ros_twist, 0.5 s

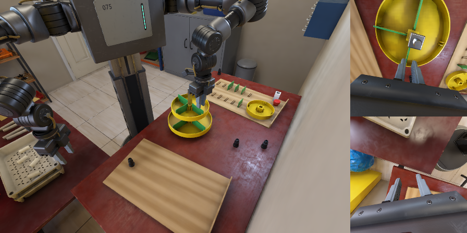R 385 -406 140, 0 0 -100, -81 59 0, 40. L 442 172 176, 0 -1 -100, -17 98 -1, 16. Base. Camera 938 -217 679, -65 34 -68, 50 87 -5

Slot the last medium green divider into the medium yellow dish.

right_twist: {linear: {x: 0.000, y: 0.000, z: 0.000}, angular: {x: 0.00, y: 0.00, z: 0.00}}
right_gripper: {position: 0.040}
left_twist: {linear: {x: -0.081, y: 0.180, z: -0.004}, angular: {x: 0.00, y: -0.01, z: 0.74}}
left_gripper: {position: 0.022}
cmd_vel: {linear: {x: 0.000, y: 0.000}, angular: {z: 0.000}}
